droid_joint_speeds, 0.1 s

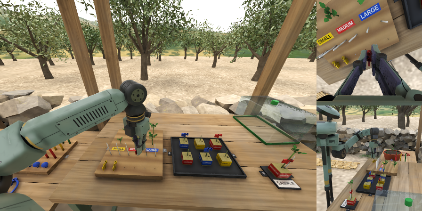R joints -55 109 62 122 59 102 -24, 565 -69 115, 0 0 -100, -77 -64 0, 9. Torso joints 605. Base. Camera 242 -32 476, 83 -32 -46, -35 -94 0

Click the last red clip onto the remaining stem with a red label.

[0.67, 0.11, 0.05, -0.11, -0.04, -0.02, 0.40, 1.00, 0.000, 0.000, 0.000, 0.00]
